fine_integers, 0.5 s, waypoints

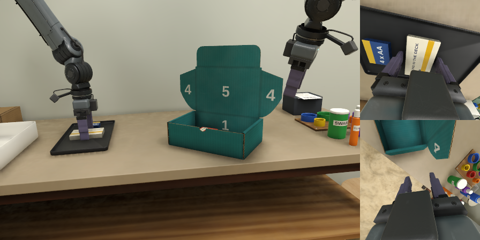R 266 -237 188, 22 25 -94, 97 -8 21, 50. L 158 419 19, 0 0 -100, -80 -60 0, 86. Base. Camera -501 -320 317, 84 46 -28, 47 -88 -4
26629,-23718,18811,-22300,-21105,-5230,4952,15794,41858,1938,-28028,14100,-10,8562,0,0,0

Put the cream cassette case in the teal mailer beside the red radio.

26620,-23736,18807,-22300,-21104,-5228,4952,15768,41788,1938,-28079,14127,-46,6362,-1,1,0
